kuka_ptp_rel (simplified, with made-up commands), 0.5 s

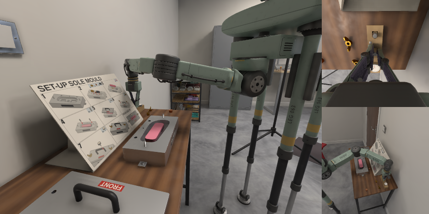R joints 10 103 91 78 77 91 41, 608 -456 861, 0 0 -100, 77 -64 0, 9. Torso joints 595. Base. Camera 826 409 1109, -40 -87 -29, -90 43 -4

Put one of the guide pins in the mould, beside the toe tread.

PTP_REL {A1 -4.32, A2 3.74, A3 -3.70, A4 3.22, A5 -3.27, A6 3.34, A7 0.10}
GRIP(0.0)
